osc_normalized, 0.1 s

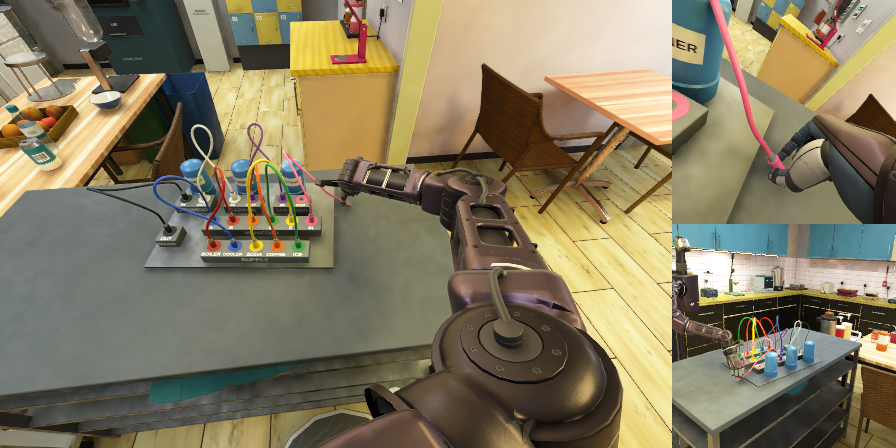R 576 -408 24, 7 8 -99, 71 -70 0, 4, tips 12 27 105, 13 51 106, 5 37 63, -8 34 56, -18 33 51. Base. Head -36 49. Camera 115 -49 584, 54 -38 -75, -58 -81 0

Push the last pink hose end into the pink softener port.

[-0.001, -0.005, 0.021, 0.000, 0.000, 0.000, 0.99, 0.006, 0.032, -0.011, 0.006, -0.026, -0.016, 0.000, 0.000, -0.008, 0.000, -0.002, -0.007, 0.005, 0.000, -0.007, 0.000, 0.000, 0.000, 0.000, 0.000]
